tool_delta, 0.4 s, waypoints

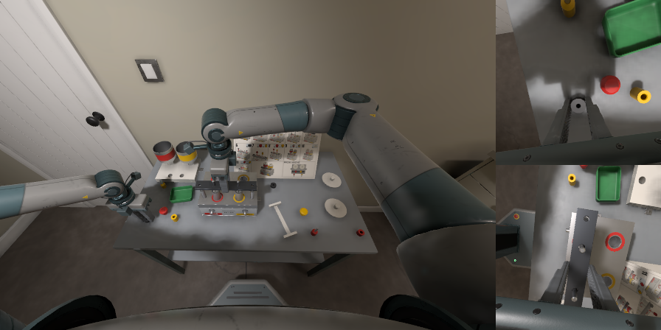R -80 510 349, 0 100 0, 1 0 100, 37. L -431 687 293, 0 100 0, 100 0 -2, 29. Base. Head 0 49. Camera 703, 0 75 66, 100 0 0

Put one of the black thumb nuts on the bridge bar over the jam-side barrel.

R500500515500500500463 L500500500500500500490 B500500500 E499500
